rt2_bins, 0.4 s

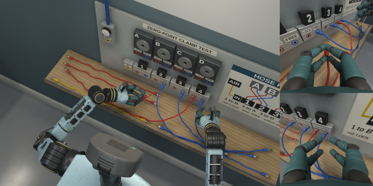R 589 -172 174, 77 35 -53, 41 -91 0, 17, tips 19 -17 131, 19 16 131, -19 17 131, -19 -17 131. L 564 137 129, 61 -69 -39, -75 -66 -1, 0, tips 19 2 131, 19 -7 133, -19 -5 132, -19 12 133. Base. Camera -239 -220 1559, 48 22 -85, 44 -90 2

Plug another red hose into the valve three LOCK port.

0 128 128 128 128 128 128 217 128 128 128 128 128 128 128 128 128 128 128 128 146 68 141 130 132 152 255 128 128 128 128 128 128 128 128 128 128 128 128 128 128 128
